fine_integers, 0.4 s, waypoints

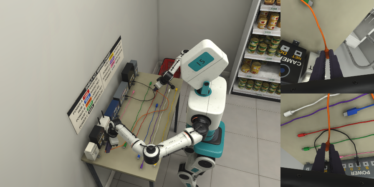R 443 -249 108, 44 -23 -87, 47 88 0, 11. L 608 379 100, 27 23 -93, -65 76 0, 11. Base. Camera 82 1013 1431, 26 -64 -72, -95 -31 -6
44303,-24949,10834,6373,25511,-1668,1115,60779,37870,10008,-9662,26164,1803,1114,0,0,0

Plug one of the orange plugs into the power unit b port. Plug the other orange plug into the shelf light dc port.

50852,-18978,10549,3129,25973,-722,15,60827,38575,9736,-5473,27305,978,13,19,-9,-3
